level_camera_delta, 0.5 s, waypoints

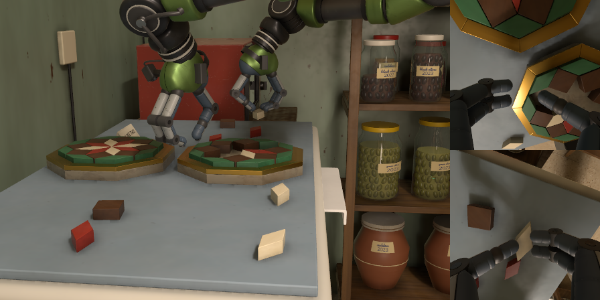R 76 222 1281, 0 100 0, 97 0 25, 14, tips 0 -17 129, 12 15 131, -12 15 131. L -66 206 893, 0 100 0, 63 0 78, 33, tips 0 25 129, 12 -24 131, -12 -24 131. Base. Camera 273, 0 24 97, 100 2 0

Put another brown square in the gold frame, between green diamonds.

R462477297500473500486t500506497i500495498m500495498 L436500370500445500500t500501500i500501500m500501500 B500500500
